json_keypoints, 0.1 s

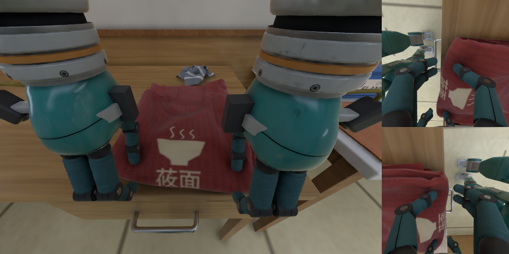R 282 -76 869, -1 -1 -100, -100 -3 1, 31, tips 0 -25 145, 12 23 146, -12 23 147. L 295 96 869, -1 0 -100, 100 1 -1, 30, tips 0 24 145, 12 -23 146, -12 -23 147. Base. Head 0 42. Camera 192 0 1051, 74 0 -67, 0 -100 0
{"right": {"points": [282.3, -75.3, 988.6, 306.9, -75.2, 868.4, 256.2, -76.7, 868.8], "thumb": [0.0, -24.6, 145.4], "index": [11.5, 23.5, 146.5], "middle": [-11.5, 22.9, 146.5]}, "left": {"points": [295.8, 96.1, 989.5, 319.7, 96.3, 869.3, 269.7, 95.8, 869.7], "thumb": [0.0, 23.8, 145.2], "index": [11.5, -23.1, 146.4], "middle": [-11.5, -23.4, 146.8]}, "base": [0.0, 0.0, 0.000], "head": [-0.001, 0.733]}

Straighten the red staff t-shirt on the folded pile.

{"right": {"points": [282.7, -75.3, 997.7, 307.1, -75.2, 877.6, 256.6, -76.7, 877.9], "thumb": [0.0, -24.4, 145.4], "index": [11.5, 24.0, 146.5], "middle": [-11.5, 23.5, 146.6]}, "left": {"points": [295.8, 96.5, 998.7, 320.5, 96.1, 878.5, 269.9, 95.9, 878.8], "thumb": [0.0, 24.6, 145.2], "index": [11.5, -24.1, 146.8], "middle": [-11.5, -24.2, 147.0]}, "base": [0.0, -0.1, 0.000]}
